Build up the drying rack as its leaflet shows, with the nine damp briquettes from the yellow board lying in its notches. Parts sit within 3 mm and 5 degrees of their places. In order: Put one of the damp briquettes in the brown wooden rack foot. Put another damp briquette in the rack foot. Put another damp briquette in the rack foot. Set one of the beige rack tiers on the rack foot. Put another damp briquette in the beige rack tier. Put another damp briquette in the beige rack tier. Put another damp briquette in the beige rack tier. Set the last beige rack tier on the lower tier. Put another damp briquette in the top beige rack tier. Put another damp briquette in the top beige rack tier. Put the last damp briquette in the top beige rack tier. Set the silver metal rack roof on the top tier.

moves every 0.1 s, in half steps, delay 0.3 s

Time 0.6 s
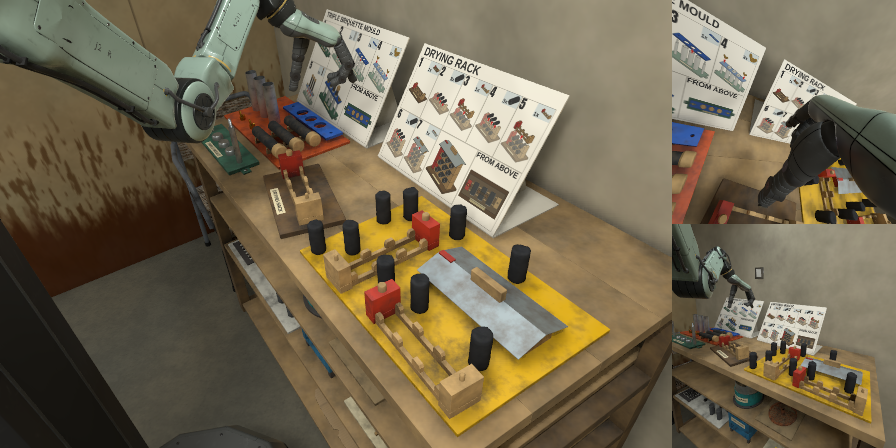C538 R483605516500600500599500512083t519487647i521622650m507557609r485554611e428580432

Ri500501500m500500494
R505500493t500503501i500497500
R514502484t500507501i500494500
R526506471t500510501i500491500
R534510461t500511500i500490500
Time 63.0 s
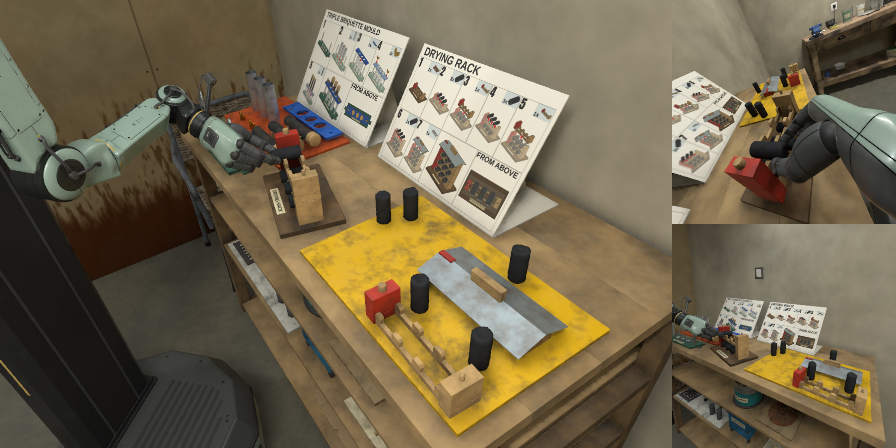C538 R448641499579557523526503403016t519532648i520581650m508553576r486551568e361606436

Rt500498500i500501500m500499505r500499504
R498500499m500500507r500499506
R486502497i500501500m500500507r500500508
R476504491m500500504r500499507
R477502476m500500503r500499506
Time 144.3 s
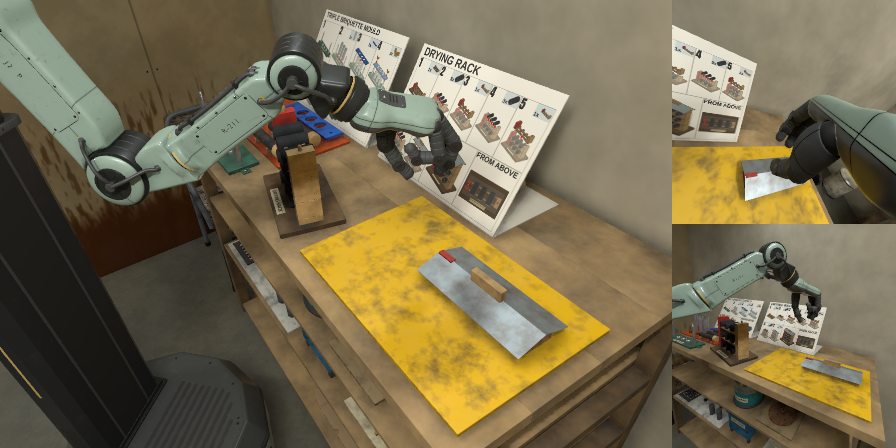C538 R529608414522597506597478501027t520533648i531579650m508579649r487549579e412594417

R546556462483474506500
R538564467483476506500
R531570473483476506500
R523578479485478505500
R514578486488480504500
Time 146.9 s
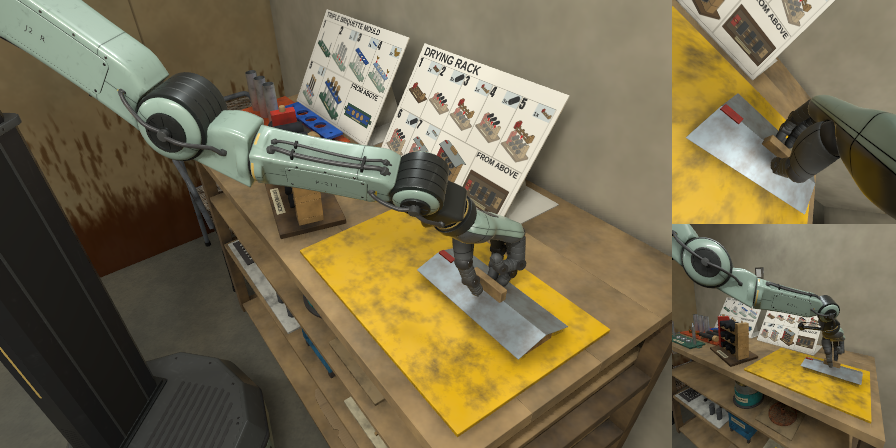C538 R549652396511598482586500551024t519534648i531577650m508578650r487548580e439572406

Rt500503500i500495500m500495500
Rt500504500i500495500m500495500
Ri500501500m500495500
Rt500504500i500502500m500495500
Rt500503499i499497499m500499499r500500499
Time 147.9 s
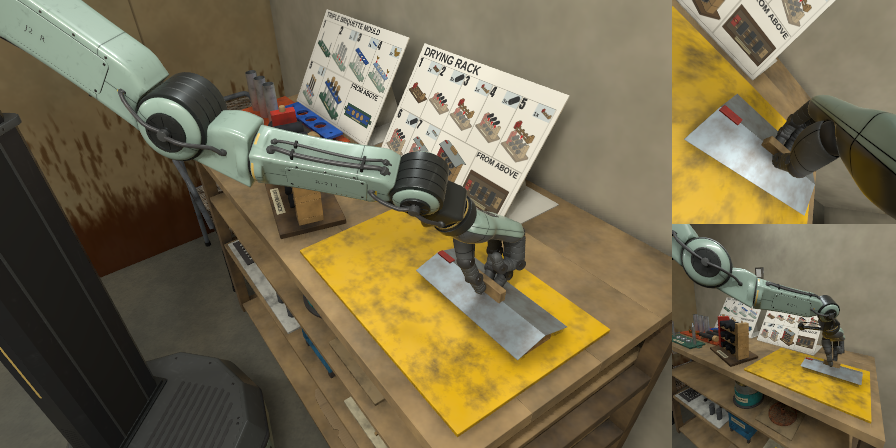C538 R549652396511598482586500551010t520541648i531569650m508570650r487549577e439572406

Rr500500497
Rr500501497
hold
R500498500i498493497r500501497
R497482501
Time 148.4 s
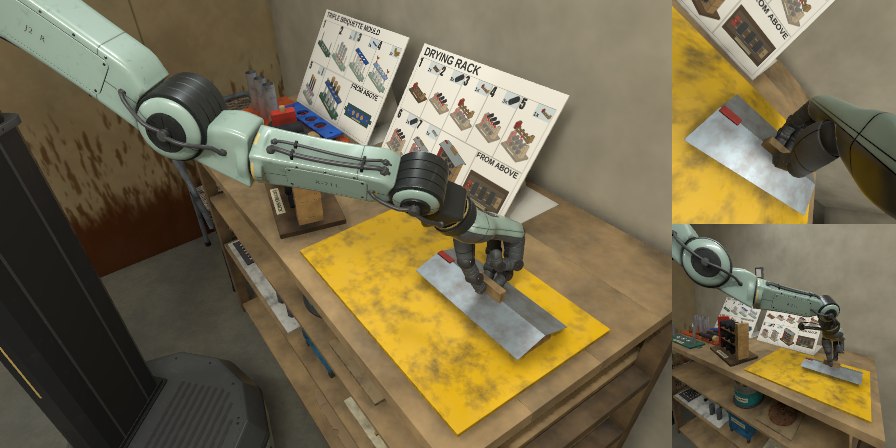C538 R549652396511598482586500551009t520541649i531568651m508569649r487549572e439572406

R497460503r500501497
R489442511
R482434519
R475434527r500501499
R467436537
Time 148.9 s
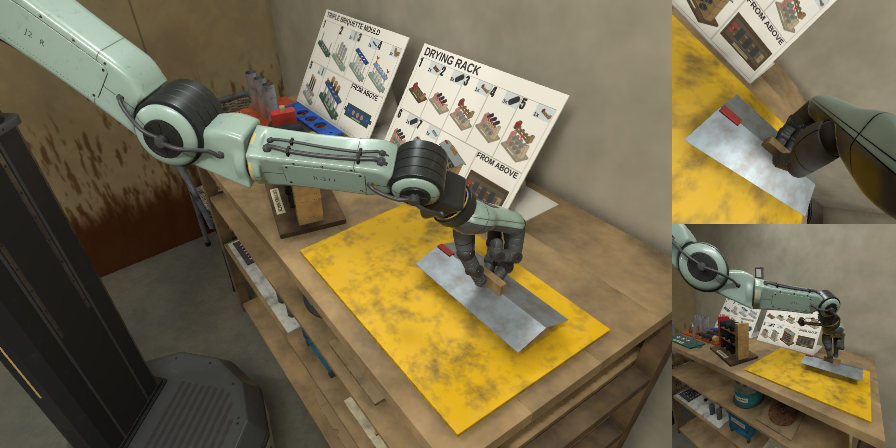C538 R548644397511598482586500551009t519541649i530569650m508569649r486550568e435576408

R462440544
R455440552
R443440562
R435444572
R431448577501502503500
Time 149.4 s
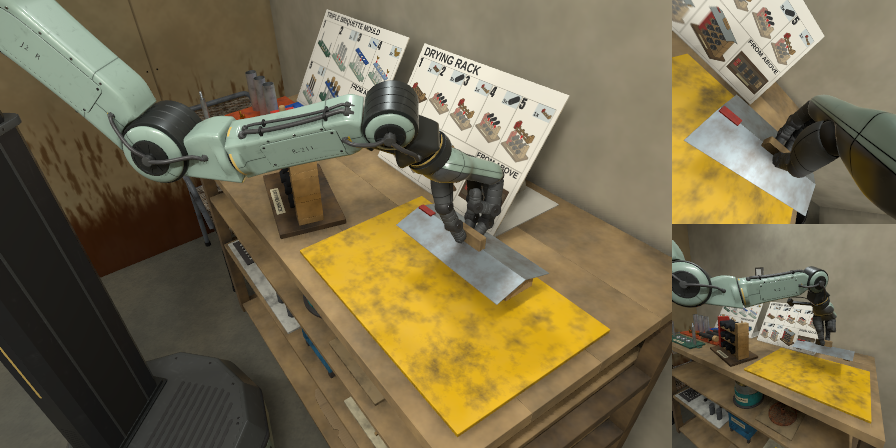C538 R539627407512598482586499551009t519541649i530569650m508569649r486551567e425586414

R427452582501504503500
R424456583501506503500
R424460585501508503500
R423464587499508502500
R422468588499510502500
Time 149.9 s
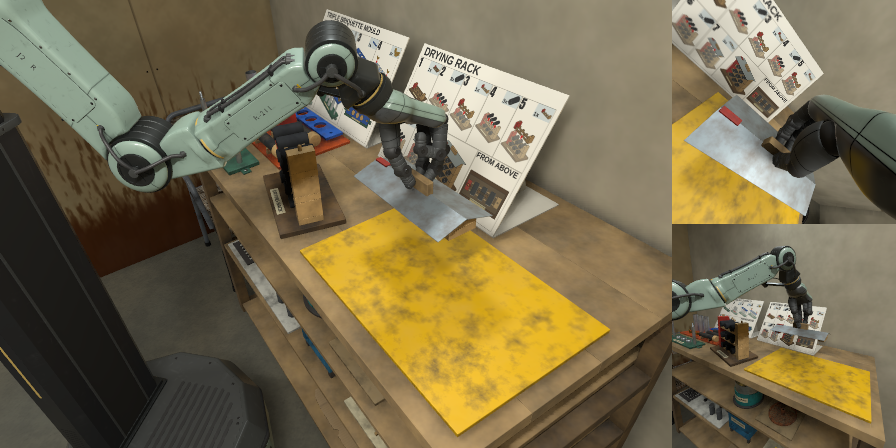C538 R519613428511598482588499548009t519541649i530569650m508569649r486551567e412595423

R420472588501512503500
R420474588501510503500
R420476588499510502500
R420478590499512502500
R419482591501512503500
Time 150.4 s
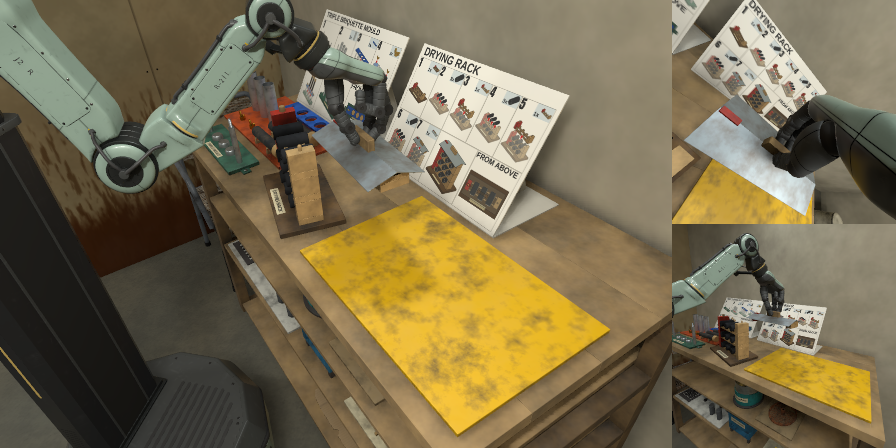C538 R497604452509598481592499539009t519541649i530569650m508569649r486551567e399600432

R420484588501510503500
R423486587501508503500
R430490579499508502500
R441494566499506502500
R455498552501504503500
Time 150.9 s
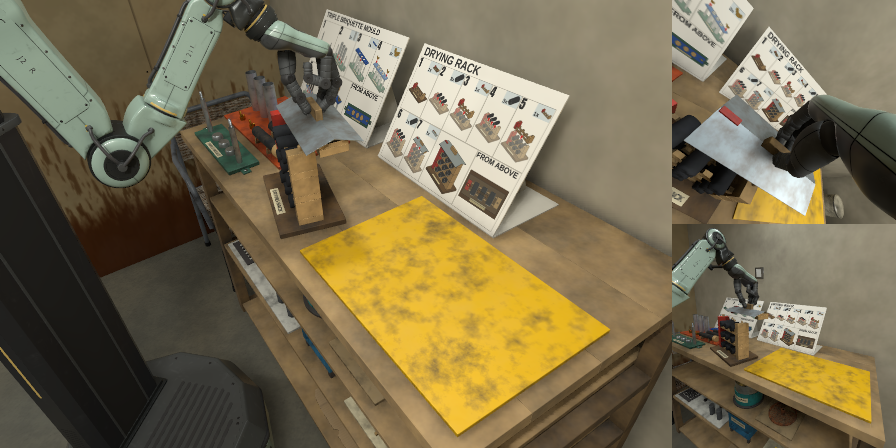C538 R475599476507598480596499529009t519541649i530569650m508569649r486551567e391601441

R470502534
R482506519
R493510508499500502500
R497512503
R500510500
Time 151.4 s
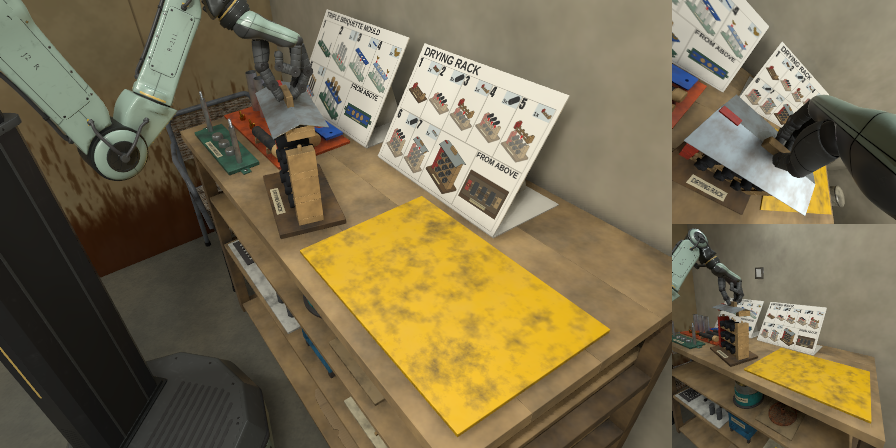C538 R464599489506598480597499526009t519541649i530569650m508569649r486551567e387602445

R500508500
R500506500
hold
hold
R499504502
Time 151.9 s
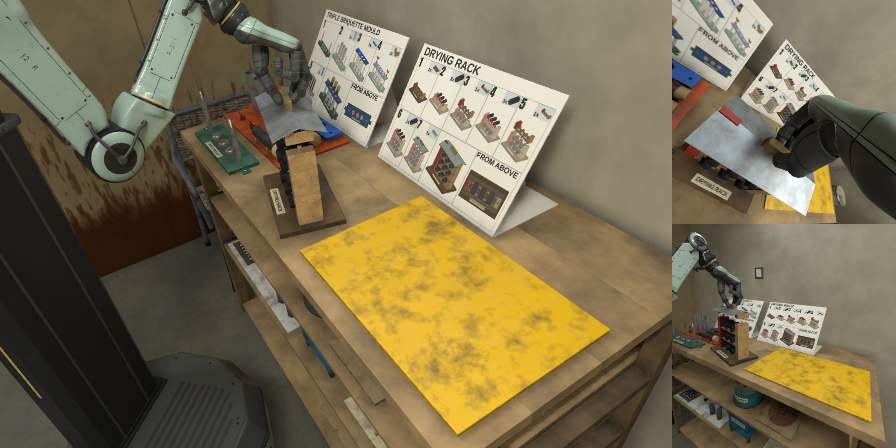C538 R464602489505598480597500526009t519541649i530569650m508569649r486551567e386602444

R499508504501502498500
R499508502m500495498
R500506500
R500506500
R500506500
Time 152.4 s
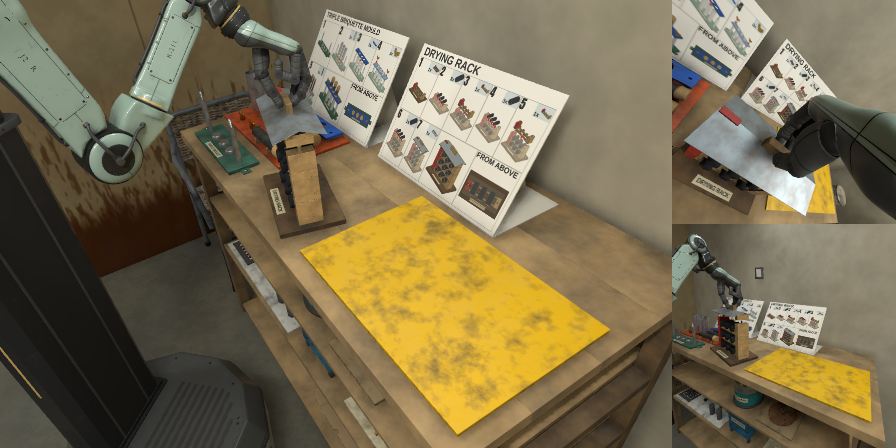C538 R464604489506598480597499525009t519541649i530569650m508569650r486551567e385602444

R500504500
R500504500
hold
hold
hold
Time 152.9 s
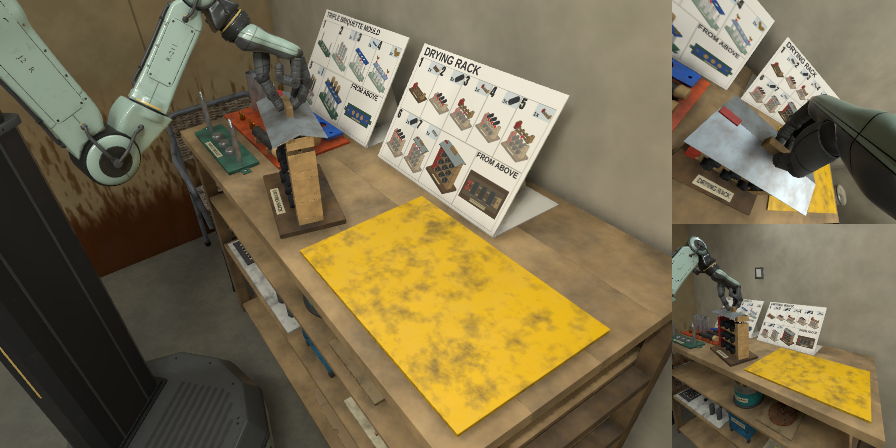C538 R464605489506598480597499525009t519541649i530569650m508569650r486551567e384603443

R500506500
R500510500
R500510500
R500506500t501510497i499494498m500496498
Rt500504499i500498499m500499499
R500502500t500499500i500501500m500501500
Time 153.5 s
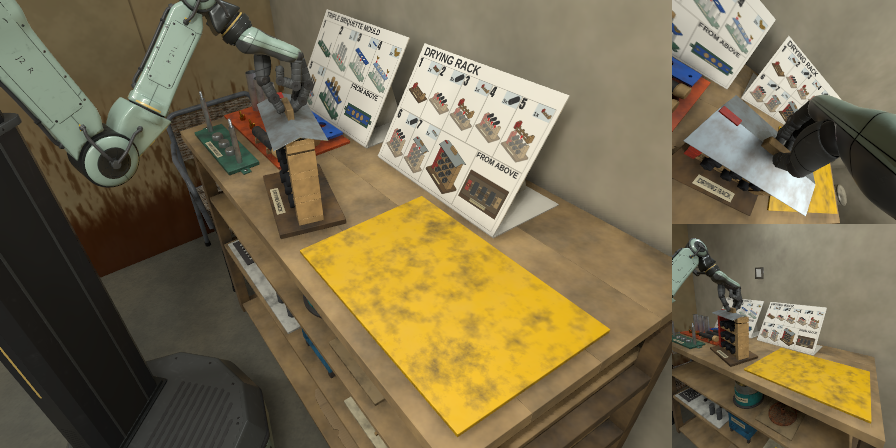C538 R464607489506598480597499525009t519541649i530569650m508569650r486551567e383603442

hold
Rt500499500i500501500m500501500
Ri500501500m500501500
Rt500497500i500503500m500503500
Rt500494500i500508500m500507500r500499503
Ri500507500r500497507
Rt501498500r500498509
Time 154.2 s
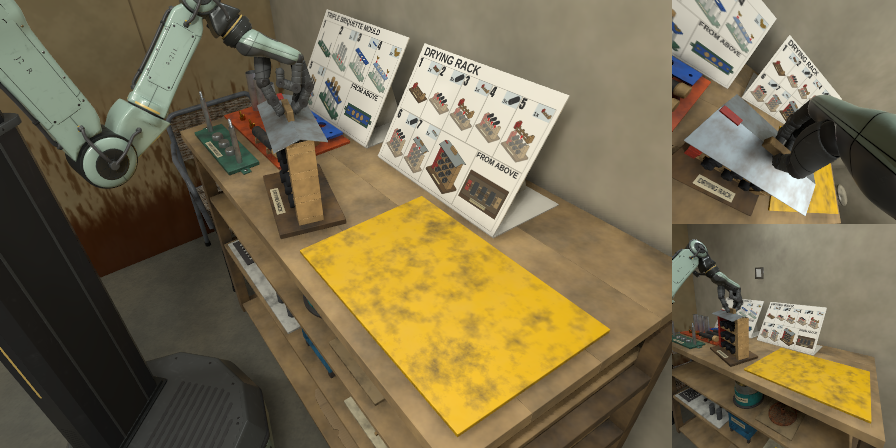C538 R464608489506598480597499525013t519538649i531571650m508571650r486551567e383603442

Ri500501500r500498508
Rr500500505
Rt500501500r500500503
hold
Rr500500501
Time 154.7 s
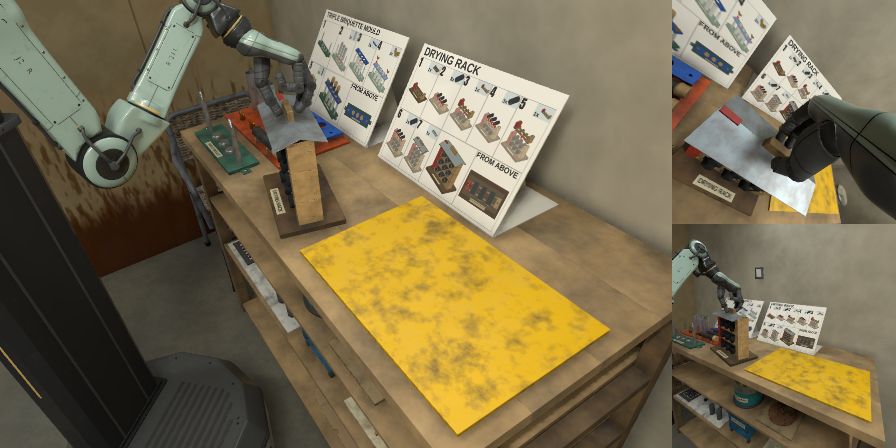C538 R464608489506598480597499525025t520534649i531578650m508578650r487548577e383603442

R500496500t500498500i500502500m500502500
R497480501499500497500t500495500i500505500m500505500
R490460498495500492500t500491500i500508500m500508500
R468442494489500483500t500490500i500510500m500510500
R444434490486500475500t500490500i500510500m500510500
R433440486486500475500t500493500
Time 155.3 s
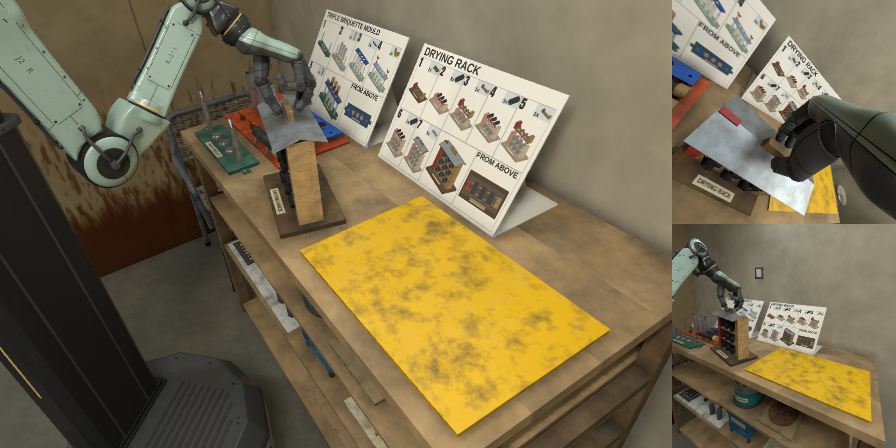C538 R464604489508598479597498525030t520531649i531581650m508581650r487549579e383603443

R433450484487500478500
R451464488488500485500
R472476494492502493500
R488488498
R496496499
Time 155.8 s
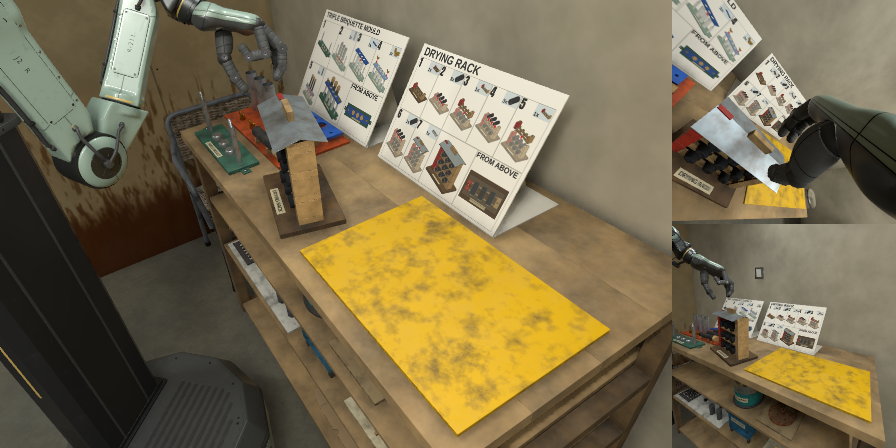C538 R449588486528591469594480526053t519520649i531592650m508592650r487549579e375604442

hold
R500498500500500500500
hold
R500500500
hold
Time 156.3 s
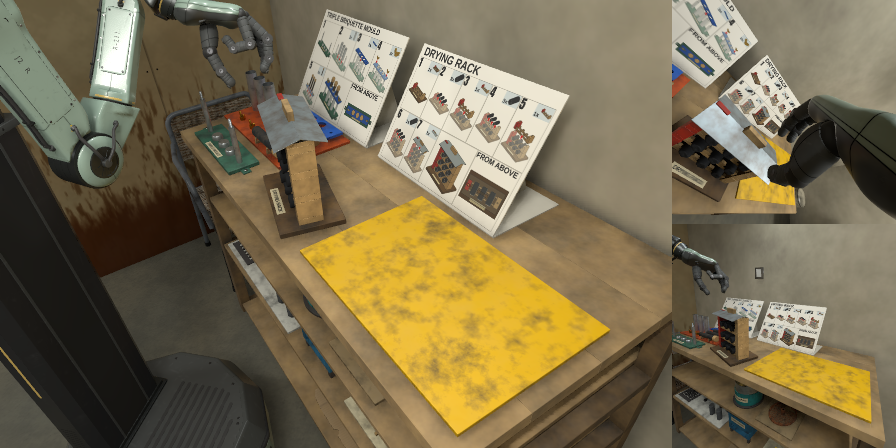C538 R447586485530589466594479526053t519520649i531592650m508592650r487549579e375604443

hold
hold
hold
hold
hold
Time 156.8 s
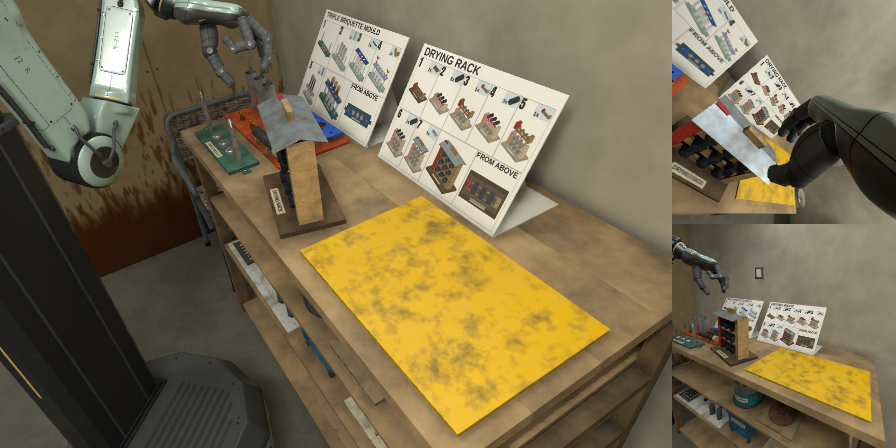C538 R447586485530589466594479526053t519520649i531592650m508592650r487549579e375604443

hold
hold
hold
hold
hold
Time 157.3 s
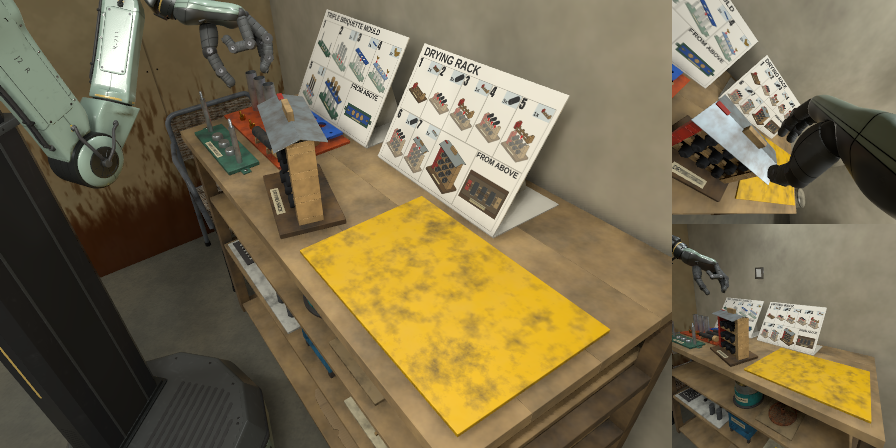C538 R447586485530589466594479526053t519520649i531592650m508592650r487549579e375604443

done
